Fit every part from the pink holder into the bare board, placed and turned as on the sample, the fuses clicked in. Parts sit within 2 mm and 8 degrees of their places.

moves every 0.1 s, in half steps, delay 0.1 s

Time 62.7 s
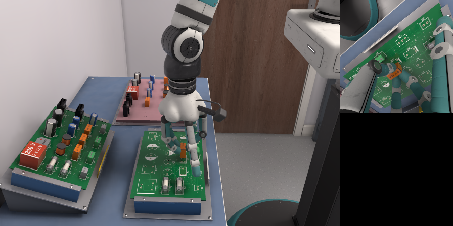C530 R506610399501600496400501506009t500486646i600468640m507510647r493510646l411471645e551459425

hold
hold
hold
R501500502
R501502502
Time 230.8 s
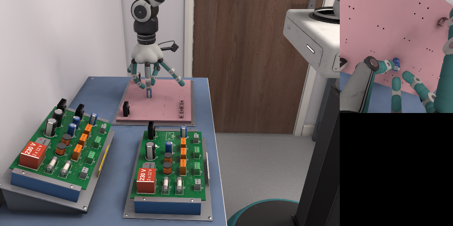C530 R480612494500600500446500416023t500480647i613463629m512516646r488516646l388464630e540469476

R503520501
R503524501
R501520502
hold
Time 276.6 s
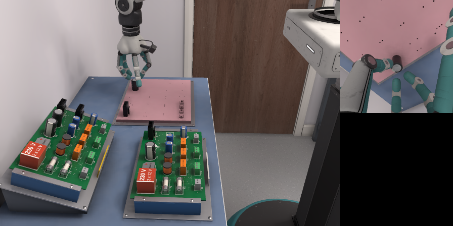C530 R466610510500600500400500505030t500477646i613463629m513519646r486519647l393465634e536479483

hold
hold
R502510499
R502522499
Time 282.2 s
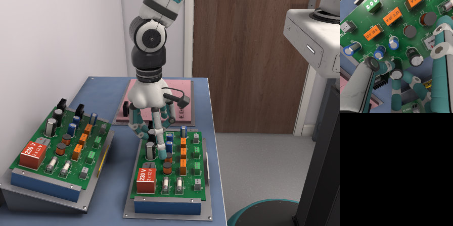C530 R487608413500600498400500502019t500482646i600468640m511514646r490514646l411471645e545463433

R501502502
R501504502
R503504501
hold
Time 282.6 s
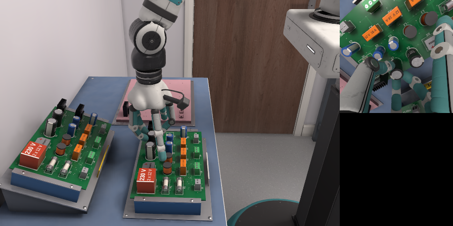C530 R487609412500600498400500502019t500482646i600468640m511514646r490514646l411471645e544464433

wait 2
R501500502t500507497m497494497r503495498
R501502502t500501500m500499500r500499500
Rt500499500m500501500r500501500
Rm500501500r500501500
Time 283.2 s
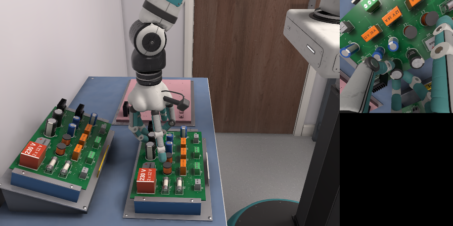C530 R486609412500600498400500502020t500481647i600468640m511515647r490514647l411471645e544464433

Rt500499499m501501499r499501499
hold
R503498501t500496500m503503500r497503500
R503496501m502502500r498502500
R503494501t500498500i503499498r498503500l495498497
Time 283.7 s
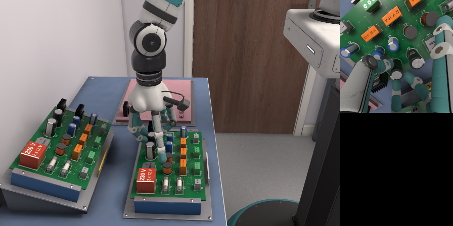C530 R487609412500600498400500502028t500477646i600468640m513518646r487517646l411471645e544464433

R503488501i506498495m501501500r499502500l487496492
R503472501i508497493l485495491
R500456506t500501500i511496490m499499500r501499500l481494486
R489450532t500504500m497497500r502497500
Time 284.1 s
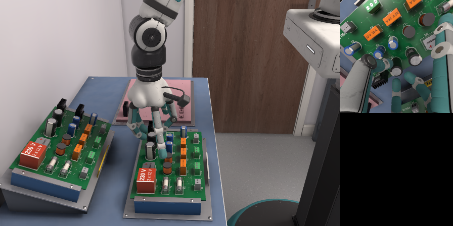C530 R486604412500600498400500502030t500477646i604466637m514519646r487519646l395466636e546461434

R475458562
R464482583498502501500t500501500m499499500r500499500l497499497
R461506593t500505498i504499497m497496498r503496498l501501502
R460520595500502500500t500499500i505499496m500499500r500501500l499500500
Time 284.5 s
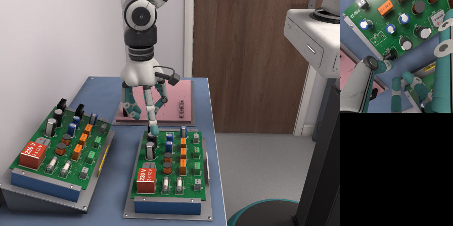C530 R479600428499600497400499502023t500480646i609464633m511516646r488516646l388463629e545460443

R461524593500502500500t500504498i503499497m498496498r503497498l501501501
R461524593500502500500t500508496i498501501m496494496r504494496l504501504
R462524594500502500500t500512494i494502505m494491495r506491495l507502506
R461524593i494502505l506502505
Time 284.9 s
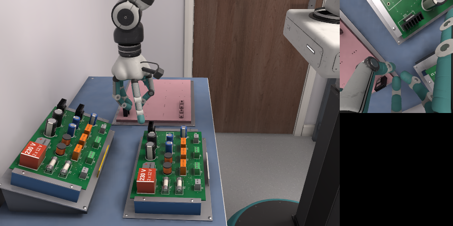C530 R470606449500600497400500504008t500489642i606466635m507510643r492510643l392465634e538467453

R463522587498502501500t500492505i507498494m504505504r496505504l495498495
R470520572i511497491m504508505r496507505l493498494
R479516556t500491505i510497491
R490508530i504499496
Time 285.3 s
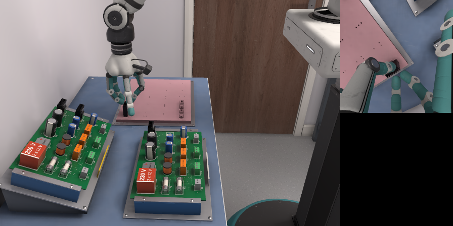C530 R463610464500600496400500505019t500482646i611464631m510514646r490514646l388464630e533474461

Ri502499497
Ri503499497
hold
R501500502
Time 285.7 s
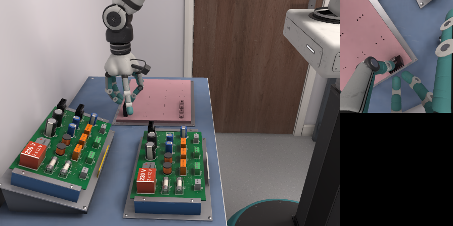C530 R463611465500600496400500505021t500482646i611464631m511515647r489515646l387463629e533474462

R501508502
R503516501
R503518501i502499498
R503516501
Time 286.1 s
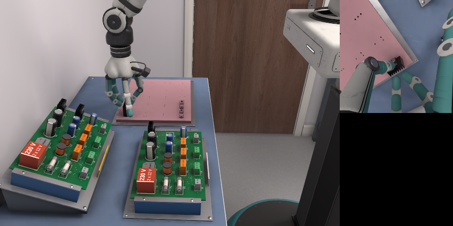C530 R463614465500600496400500505021t500482646i612464630m511515647r489515646l387463629e532476462

R503510501
Ri500500499
hold
Rt500501500m499498500r501499500
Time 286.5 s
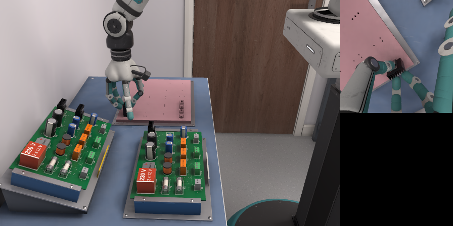C530 R463615465500600496400500505021t500482646i611464631m511515647r489515646l387463629e531477462

Rt500504500m497496500r503496500
hold
Rt500504500m497495500r503496500
Rm497495500r503496500
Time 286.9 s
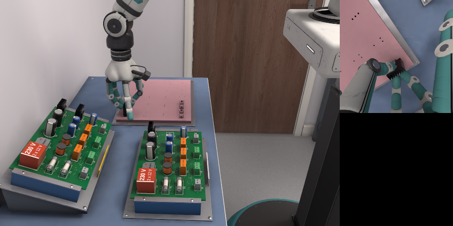C530 R463615465500600496400500505013t500485647i609465633m508512647r492512647l387463629e531477462

Rt500502499m499498499r501498499
Rt500507496i502499498m496494496r504494496l502501502
Rt500513492i499500501m494491492r506491493l505502505
Rt500514491i496501503m493490492r507490492l507502506
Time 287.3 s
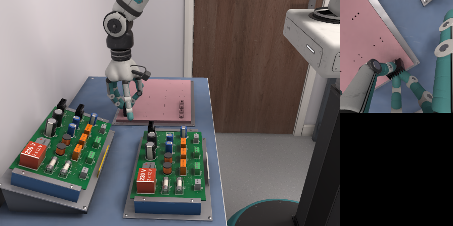C530 R463616465500600496400500505010t500486646i608465634m507510647r493510646l389464631e531477462

Rt500514492i495502504m493490493r506490493l507502506
Ri494502504m494490494l506502505
Ri494502504l506502505
Ri494502504
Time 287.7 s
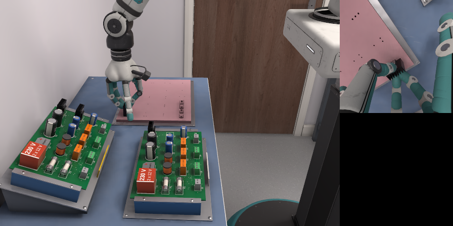C530 R463616465500600496400500505009t500486646i602467638m507510646r493510646l395466637e531477462

R503494501i493502504l504501503
R504478499i493502504
R510458492
R525444471i495502503r505490494
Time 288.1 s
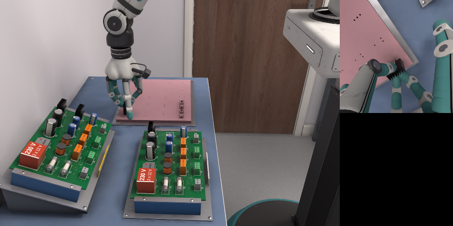C530 R463611465500600496400500505009t500486646i594469643m507510646r493510646l400468640e533474461

R545442450499500498500
R559450432
R565460425500500496500
R568468422
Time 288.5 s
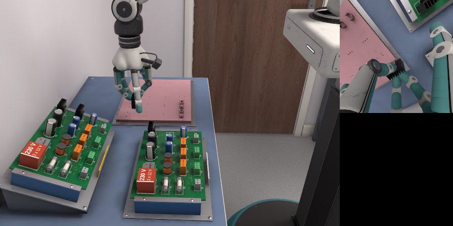C530 R475601451501600496400501505009t500486646i591471645m507510646r493510646l400468640e542462454

R567472420499500496500
R569476419499500496500
R570484421
R564506428499500496500
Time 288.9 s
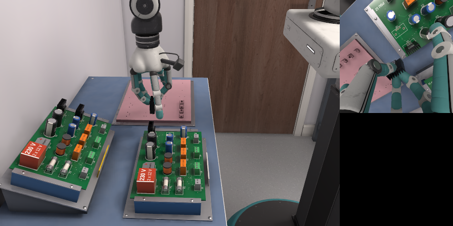C530 R490596433503600496400503505009t500486646i590471645m507510646r493510646l400468640e551454445

R554532440m495489493
R532550466
R512552491
R503532501
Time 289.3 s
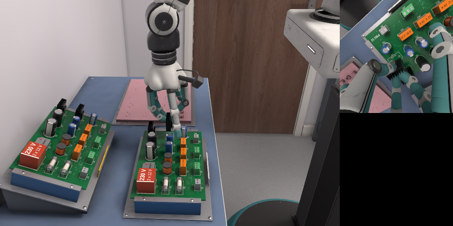C530 R497605424504600496400505505009t500486646i590471645m507510646r493510646l400468640e548457440

hold
hold
hold
R501500502
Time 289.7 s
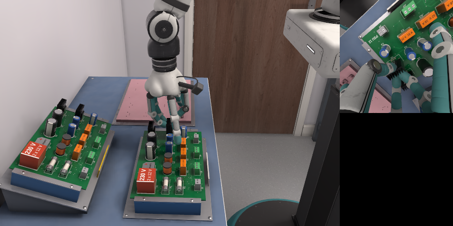C530 R497607424504600496400504505009t500486646i590471645m507510646r493510646l400468640e548458440

hold
R501502504r504489494
R503502503
R503502501
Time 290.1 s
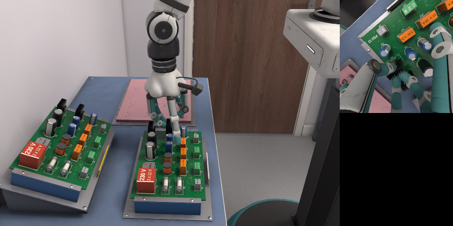C530 R497608425504600496400505505009t500486646i590471645m507510646r493510646l400468640e547458440

R503502501
R501504502
R501504502
hold
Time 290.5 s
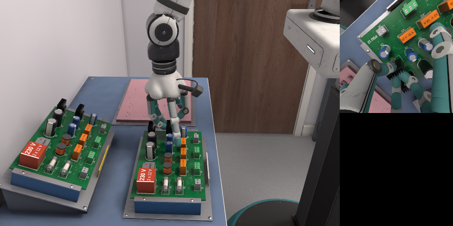C530 R497609424504600496400505505009t500486646i590471645m507510646r493510646l400468640e546459440

hold
R503498503
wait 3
R503500501t500507496m498494497r502495497
R503502501t500500501m500499500r500499500
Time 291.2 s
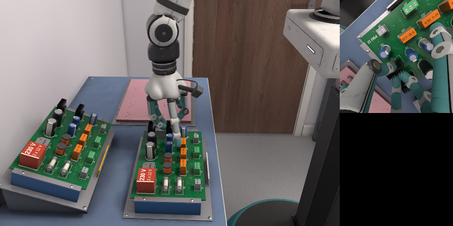C530 R497609425504600496400504505010t500486646i590471645m507510646r493510646l400468640e546459440

Rt500499500m500501500r500501500
Rm501501500r499501500
Rt500500499
Rt500499499m501501499r499501499
Rt500498499m502502499r498502499
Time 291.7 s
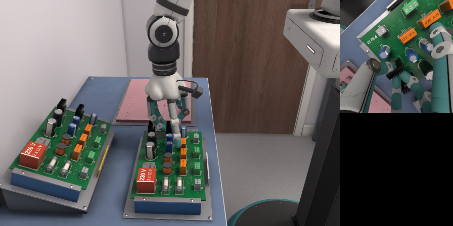C530 R497609424504600496400504505014t500484646i590471645m508512646r492512646l400468640e546459440

R503496501r498502500
R503494501t500499500i503499499l498499499
R503490503i512496493m501502501l494498495
R503482503t500500501i513496492m501501501r499501501l492497493
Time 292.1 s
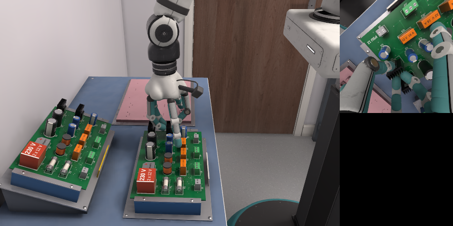C530 R497608424504600496400505505018t500482646i594469643m509514646r490513646l400467640e547459440

R501472502l493498495
R501462502i509497493
R504458500498498501500t500498500i508497493m502502500r499502500l490497491
R509464490499492503500t500495500i508497493m504505500r497505500l493498493
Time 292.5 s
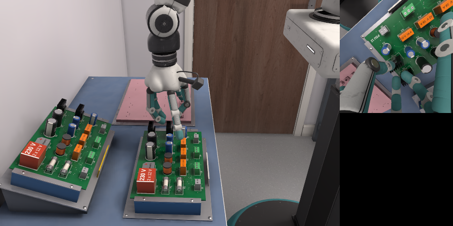C530 R497601424504600495400504504020t500482647i607465635m510514646r489514647l393465634e551454441

R516474481501486502500t500491500i506498495m506507500r495507500
R519478473503480501500t500489500m507509500r493509500
R522476470503476501500t500489500m507510500r493510500
R525472466501474502500t500489500m507510500r493510500l499500500
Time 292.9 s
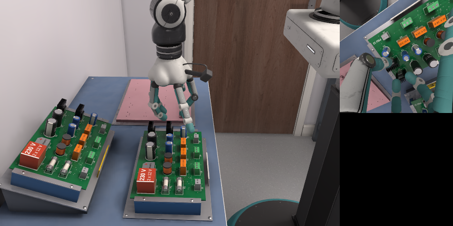C530 R500597420503600497400503493038t500472647i612463630m516522646r484522646l388464629e555452439

R527470464501474502500t500489500m507510500r493510500
R527470464501474502500t500489500m507510500r493510500
R528470463501472502500t500489500m507510500r493510500
R527470464501472502500t500489500m507510500r493510500
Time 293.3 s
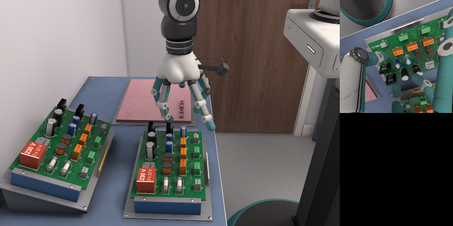C530 R506590410502600499405501470070t500457647i612464630m525535646r475535646l387464629e563447436

R527470464501474502500t500489500m507510500r493510500
R525472466501476502500t500489500m507510500r493510500
R524474469501476502500t500488500m507510500r493510500
R521476472500478500500t500488500m507509500r493510500
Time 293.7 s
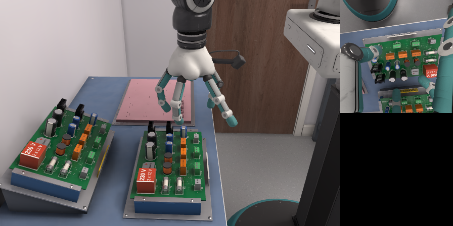C530 R511585403500600500411500455095t500445647i612464630m533545646r468545647l387464629e568444434

R516480476500482500500t500488500m507509500r493510500
R510488487t500489500m507509500r493509500
Rt500489500m507510500r493509500
R503498501500500500500t500489500m507510500r493509500
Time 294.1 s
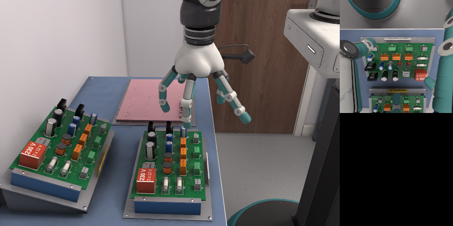C530 R514582399500600500416500445126t500428647i612464630m542557647r459557647l387464629e572443433

Rt500489500m507510500r493510500
Rt500489500m507509500r493510500
Rt500490500m507509500r493509500
Rt500493500m504506500
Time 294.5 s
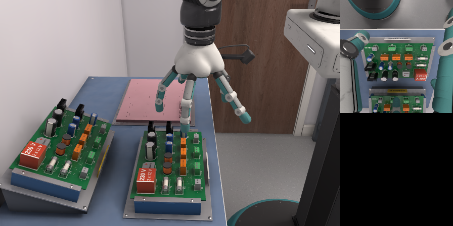C530 R514582399500600500416500445157t500414647i612464630m551570647r449570647l387464629e572443433

Rr498503500
hold
hold
hold
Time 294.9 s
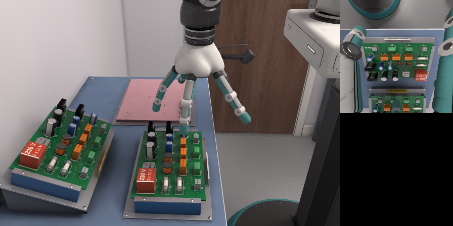C530 R514582399500600500416500445158t500410647i612464630m553573647r447573647l387464629e572443433

hold
hold
hold
hold
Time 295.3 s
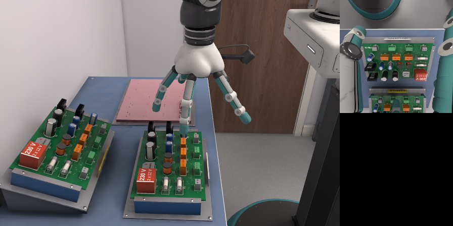C530 R514582399500600500416500445158t500410647i612464630m553573647r447573647l387464629e572443433

hold
hold
hold
hold
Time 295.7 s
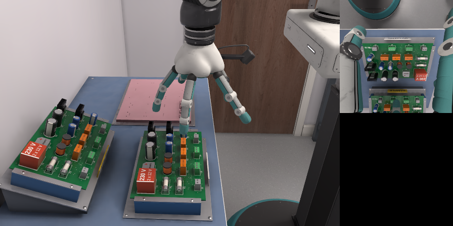C530 R514582399500600500416500445158t500410647i612464630m553573647r447573647l387464629e572443433

done
